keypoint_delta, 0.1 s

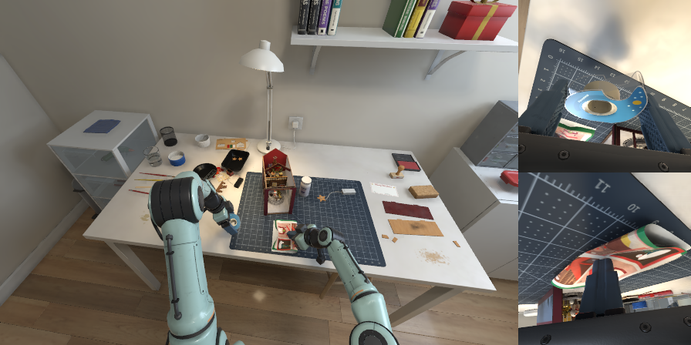R 131 799 464, -45 74 50, -73 1 -68, 0. L -113 755 498, 33 94 8, -22 0 98, 82. Camera 820, 0 69 72, 100 0 0

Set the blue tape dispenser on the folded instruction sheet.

R500501500503500503496500497 L567503499526499475483499490
